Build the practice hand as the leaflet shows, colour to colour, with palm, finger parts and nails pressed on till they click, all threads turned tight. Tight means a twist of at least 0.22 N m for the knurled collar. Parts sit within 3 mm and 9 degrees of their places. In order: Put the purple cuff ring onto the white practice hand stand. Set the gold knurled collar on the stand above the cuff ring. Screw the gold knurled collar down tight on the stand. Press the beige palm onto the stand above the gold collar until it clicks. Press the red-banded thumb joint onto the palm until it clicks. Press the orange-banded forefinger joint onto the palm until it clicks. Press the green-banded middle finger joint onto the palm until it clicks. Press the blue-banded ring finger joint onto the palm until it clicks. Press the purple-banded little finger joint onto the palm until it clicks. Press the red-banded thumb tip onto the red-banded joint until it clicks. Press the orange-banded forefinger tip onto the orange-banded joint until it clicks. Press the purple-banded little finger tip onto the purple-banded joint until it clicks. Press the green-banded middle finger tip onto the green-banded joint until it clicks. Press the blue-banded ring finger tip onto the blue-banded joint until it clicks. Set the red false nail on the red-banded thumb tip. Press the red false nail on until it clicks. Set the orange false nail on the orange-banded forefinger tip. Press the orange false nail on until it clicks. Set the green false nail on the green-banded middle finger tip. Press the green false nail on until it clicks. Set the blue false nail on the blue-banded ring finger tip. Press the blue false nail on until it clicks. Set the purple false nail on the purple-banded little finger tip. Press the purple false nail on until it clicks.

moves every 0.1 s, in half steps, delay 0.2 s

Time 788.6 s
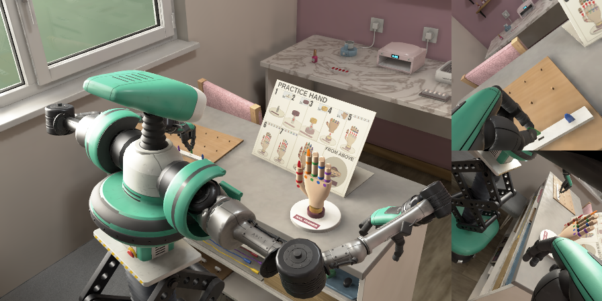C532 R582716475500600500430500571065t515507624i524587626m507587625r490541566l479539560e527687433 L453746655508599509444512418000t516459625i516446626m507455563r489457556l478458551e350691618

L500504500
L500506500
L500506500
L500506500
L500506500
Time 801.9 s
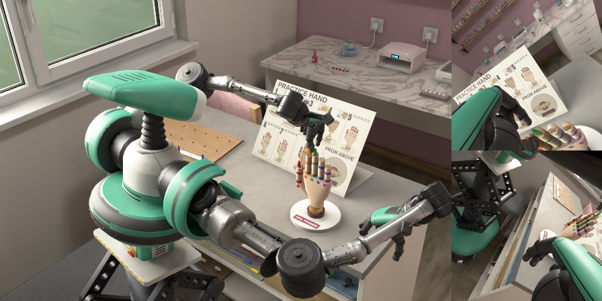C532 R582716475500600500430500571065t515507624i524587626m507587625r490541566l479539560e527687433 L552692557508599511440513421008t515470625i515437625m507457574r490461565l479460559e468649589

L495502494506500495500r500500501
hold
L500500500
hold
hold
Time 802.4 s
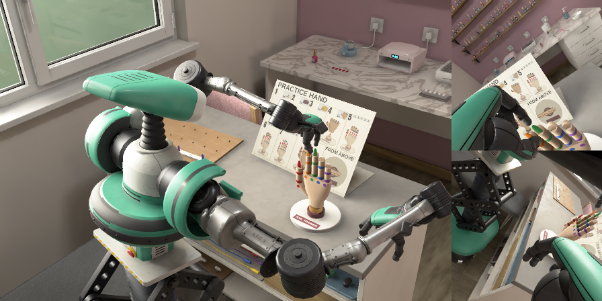C532 R582716475500600500430500571065t515507624i524587626m507587625r490541566l479539560e527687433 L551692556513598518441522422008t515470625i515437625m507456574r490460566l479460559e467648588

hold
L497502500
L496506498
L496510498
L499512498
L500512500
L500512500
L500518500
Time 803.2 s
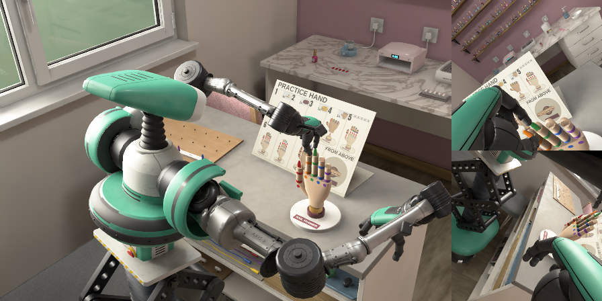C532 R582716475500600500430500571065t515507624i524587626m507587625r490541566l479539560e527687433 L551694555513597518441522422008t515470625i515437625m507456574r490460566l479460559e468649588

L500524500
hold
Li500502500
hold
hold
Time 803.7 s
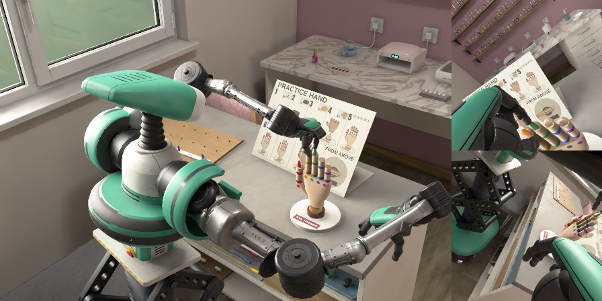C532 R582716475500600500430500571065t515507624i524587626m507587625r490541566l479539560e527686433 L550694555515597519442524422009t515470625i515436625m507456574r490460566l479460559e468649588

L500496503i500503500
L493478510
L470478537495500504500
L441494562495500504500i500499500
L423514578495500504500i500499500
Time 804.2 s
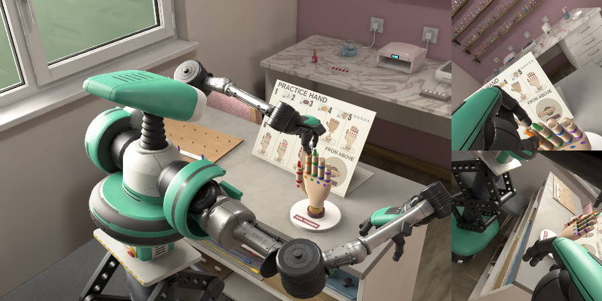C532 R582716475500600500430500571065t515507624i524587626m507587625r490541566l479539560e527687433 L548692558513598517441522422007t515470625i515438625m507456574r490460566l479460559e466648592

L418528581494498505500
L421534582495498506500e435504591
L422534580495500506500e429506583
L423534578495500506500e424512579
L421536579495500506500e417518577
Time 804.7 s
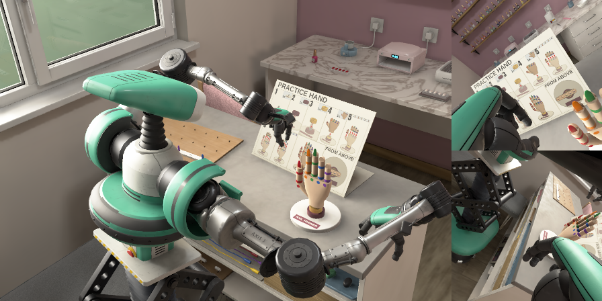C532 R582716475500600500430500571065t515507624i524587626m507587625r490541566l479539560e527687433 L529698579511599513440517422008t515470625i515438625m507456574r490460566l479460559e450648617

L421538582495500506500
L422540581495500506500
L423542578496498505500
L424544577495498504500e401536547
L424544577495500504500e392538538
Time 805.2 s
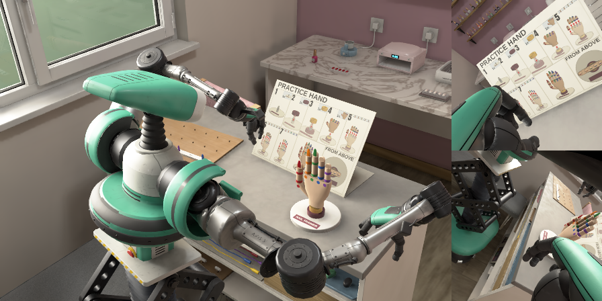C532 R582716475500600500430500571065t515507624i524587626m507587625r490541566l479539560e527687433 L509708600507599509440512421008t515470625i515438625m507456574r490460566l479460559e428656635

L424544577496500505500e391542529
L423548575496500505500e389552521
L426548575495500504500e385552509
L428550574495500504500
L428550574496500505500
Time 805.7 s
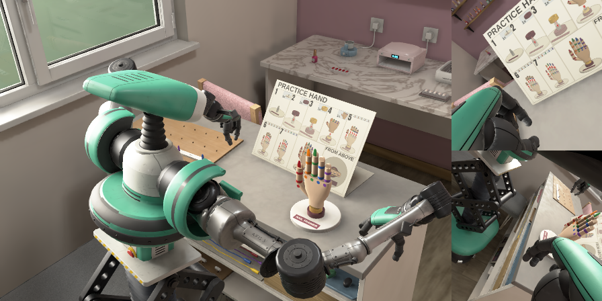C532 R582716475500600500430500571065t515507624i524587626m507587625r490541566l479539560e527687433 L490720620504600505440507420008t515470625i515438625m507456574r490460566l479460559e398668642

L427550573496500505500
L425552574
L428554574497498502500
L433558568495498504500
L452564547
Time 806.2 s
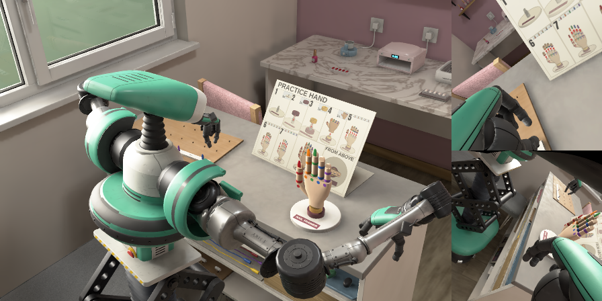C532 R582716475500600500430500571065t515507624i524587626m507587625r490541566l479539560e527687433 L471733640501600501440502420008t515470625i515438625m507456574r490460566l479460559e371683635

L473566524
L491556509
L498540501
L500520500
hold
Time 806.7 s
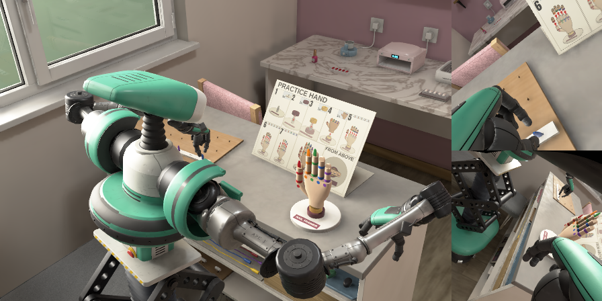C532 R582716475500600500430500571065t515507624i524587626m507587625r490541566l479539560e527687433 L465747646500600500440500420008t515470625i515438625m507456574r490460566l479460559e364687631

hold
hold
L500500497t500496500i500503500
Lt500494500i501505500
Lt500494500
Lt500494500i501505500
